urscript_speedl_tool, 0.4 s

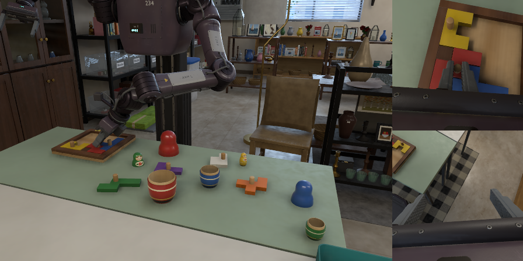R -745 55 1301, -3 73 -68, -95 -23 -20, 110. L -335 404 940, -62 77 14, 22 0 97, 13. Base. Camera 446, 0 36 93, 100 0 0

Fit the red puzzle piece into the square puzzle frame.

speedl(in_tool([0.000, 0.000, 0.000, 0.00, 0.00, 0.00]), a=5) # right
rq_move(0) # right
speedl(in_tool([-0.001, 0.000, 0.002, 0.00, 0.00, 0.00]), a=5) # left
rq_move(200) # left
set_base([0.000, 0.000, 0.000])
